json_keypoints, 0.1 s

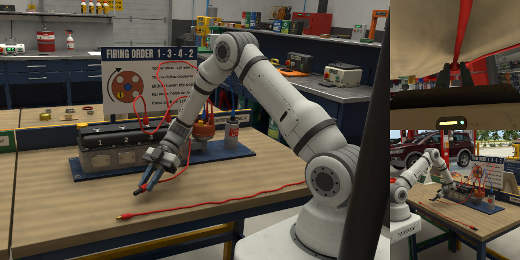R 566 194 41, -30 74 -61, -92 -38 -1, 20. Base. Camera -302 648 559, 77 -56 -32, -58 -82 4
{"arm": {"points": [602.2, 105.8, 113.5, 584.5, 201.7, 40.8, 547.8, 186.4, 40.4]}, "base": [0.0, 0.0, 0.000]}

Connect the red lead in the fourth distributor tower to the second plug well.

{"arm": {"points": [608.1, 112.5, 165.8, 582.9, 197.1, 83.9, 565.0, 188.3, 82.7]}}
